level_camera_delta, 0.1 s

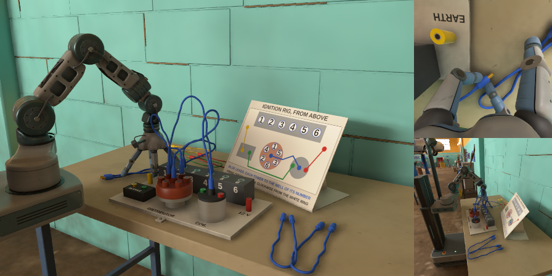R -210 524 1420, 0 100 0, -24 0 97, 10, tips 0 -15 156, 111 0 149, 0 15 157, -111 0 149. Base. Camera 529, -1 27 96, 100 2 0

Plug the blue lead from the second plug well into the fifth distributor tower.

R500499500500500500490t500512494i493500504m500481489r506500503 B500500500
